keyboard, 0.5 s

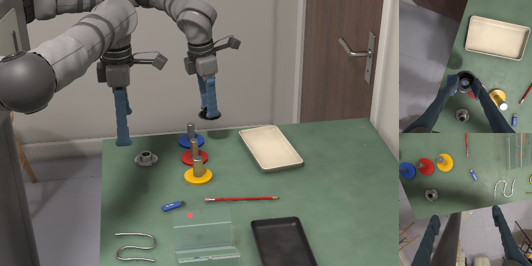R -191 737 1290, 0 100 0, 9 0 -100, 124. L 2 824 1521, 10 99 4, 29 1 -96, 31. Camera 936, -2 51 86, 100 3 0

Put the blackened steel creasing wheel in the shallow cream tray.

L> d100 f29 s29 x30
